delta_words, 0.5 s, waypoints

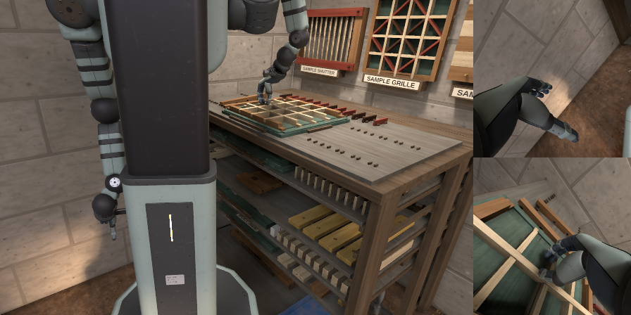R 118 261 1163, 0 100 -1, -50 1 86, 20, tips 11 22 104, 20 55 105, 5 55 105, -8 34 55. L -427 660 858, -4 100 7, 50 8 -86, 81, tips 13 10 103, 18 -89 104, 3 -89 105, -11 -90 102. Base. Camera 1150, 1 40 92, 100 -3 0

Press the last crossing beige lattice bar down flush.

R right 1 up 10 away 3 tipaway 0 open 2t503500501i500502500m500501500r500500500 L right 1 away 2 tipaway 0 B500500500
